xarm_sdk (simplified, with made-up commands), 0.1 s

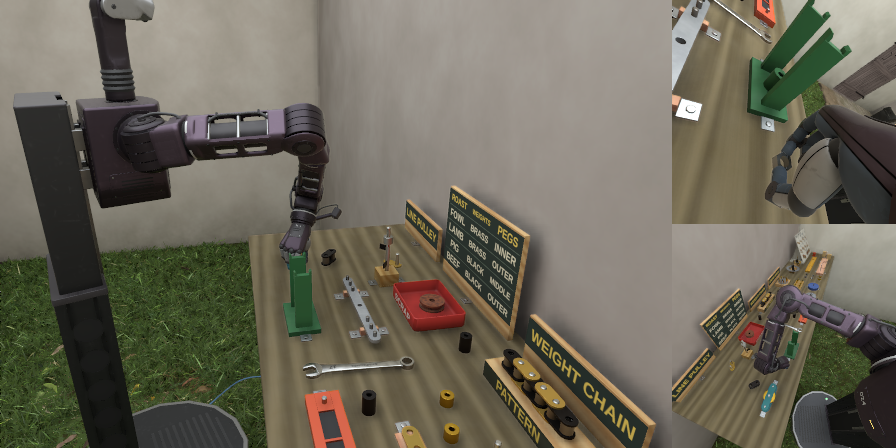R 368 -231 49, 0 1 -100, -78 -63 0, 6, tips 14 26 90, 15 51 91, 5 38 53, -8 34 48, -18 34 43. Base. Camera -107 -1163 593, 49 79 -37, 85 -53 0
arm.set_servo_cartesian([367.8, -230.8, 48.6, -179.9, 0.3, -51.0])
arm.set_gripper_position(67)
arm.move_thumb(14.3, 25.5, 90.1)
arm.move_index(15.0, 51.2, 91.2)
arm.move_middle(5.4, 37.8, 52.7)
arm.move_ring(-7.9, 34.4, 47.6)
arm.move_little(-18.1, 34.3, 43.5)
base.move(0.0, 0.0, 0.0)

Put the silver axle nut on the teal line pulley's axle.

arm.set_servo_cartesian([371.9, -219.0, 55.7, -180.3, 0.1, -43.3])
arm.set_gripper_position(0)
arm.move_thumb(14.7, 32.2, 87.6)
arm.move_index(16.0, 45.7, 88.3)
arm.move_middle(5.4, 37.3, 53.3)
arm.move_ring(-8.9, 35.4, 46.6)
arm.move_little(-18.1, 35.3, 42.5)
base.move(0.1, -0.3, 0.0)
